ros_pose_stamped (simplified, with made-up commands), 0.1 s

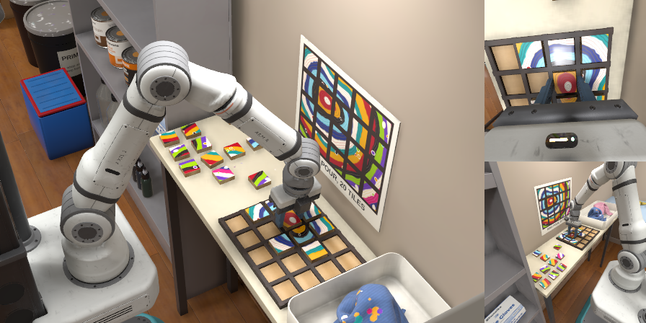R 494 -146 828, 0 17 -99, 100 -2 0, 46. Camera -172 -1079 2057, 37 64 -68, 87 -50 0
pose: {position: {x: 0.4943, y: -0.1457, z: 0.8279}, orientation: {x: -0.713, y: -0.696, z: -0.059, w: 0.060}}
gripper: {position: 0.0464}

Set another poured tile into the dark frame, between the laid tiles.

pose: {position: {x: 0.4939, y: -0.1457, z: 0.8338}, orientation: {x: -0.713, y: -0.696, z: -0.059, w: 0.059}}
gripper: {position: 0.0579}
